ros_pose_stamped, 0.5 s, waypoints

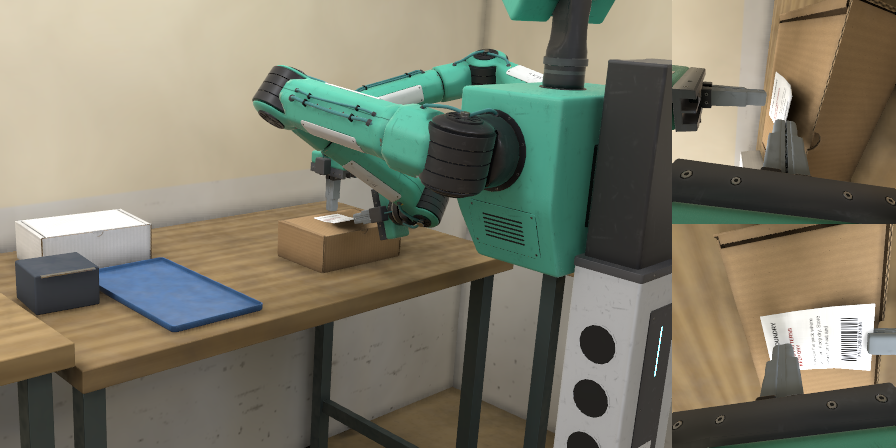R 623 9 113, 1 1 -100, -100 1 -1, 0. L 525 12 105, 94 -1 -34, -34 1 -94, 0. Base. Camera -781 1307 571, 71 -66 -25, -67 -74 5
right_pose: {position: {x: 0.6229, y: 0.0090, z: 0.1133}, orientation: {x: -0.705, y: 0.709, z: 0.000, w: 0.005}}
right_gripper: {position: 0.0000}
left_pose: {position: {x: 0.5252, y: 0.0120, z: 0.1047}, orientation: {x: -0.576, y: 0.581, z: -0.407, w: 0.406}}
left_gripper: {position: 0.0001}
base: {forward: 0.0000, left: 0.0000, turn_left: 0.000}

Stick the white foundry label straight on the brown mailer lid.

right_pose: {position: {x: 0.6227, y: 0.0106, z: 0.0910}, orientation: {x: -0.705, y: 0.709, z: 0.001, w: 0.007}}
left_pose: {position: {x: 0.5250, y: 0.0120, z: 0.1039}, orientation: {x: -0.577, y: 0.582, z: -0.406, w: 0.405}}
left_gripper: {position: 0.0000}
base: {forward: 0.0001, left: 0.0000, turn_left: 0.000}
